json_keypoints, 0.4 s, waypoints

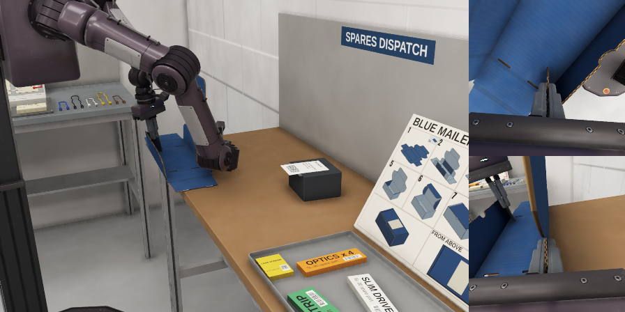R 483 -128 903, 18 96 -23, 98 -20 -6, 3. L 405 97 917, 12 -3 -99, -94 -33 -10, 2. Base. Camera -239 -1513 1447, 48 81 -34, 85 -52 -3
{"right": {"points": [461.1, -242.6, 930.2, 472.0, -125.5, 903.6, 494.2, -130.1, 902.3]}, "left": {"points": [390.7, 100.4, 1036.4, 394.7, 93.0, 916.2, 415.3, 100.4, 918.4]}, "base": [0.0, 0.0, 0.000]}

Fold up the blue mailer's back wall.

{"right": {"points": [461.7, -242.6, 930.2, 473.3, -125.9, 902.9, 492.9, -129.8, 901.9]}, "left": {"points": [386.4, 98.2, 1035.5, 382.3, 91.1, 914.4, 417.4, 98.0, 918.1]}, "base": [0.1, 0.0, 0.000]}
